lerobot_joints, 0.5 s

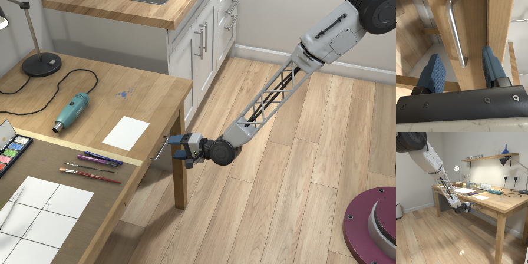R joints -29 21 63 61 41 -46 67, 953 424 55, 97 1 -26, 26 0 97, 56. Camera 508 1448 1148, 25 -70 -68, -95 -33 -1
{"j1.pos": -29.4, "j2.pos": 21.0, "j3.pos": 63.2, "j4.pos": 60.6, "j5.pos": 41.0, "j6.pos": -45.7, "j7.pos": 66.9, "grip.pos": 60}

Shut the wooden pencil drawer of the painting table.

{"j1.pos": -30.7, "j2.pos": 16.0, "j3.pos": 64.4, "j4.pos": 65.1, "j5.pos": 42.2, "j6.pos": -46.6, "j7.pos": 66.7, "grip.pos": 100}
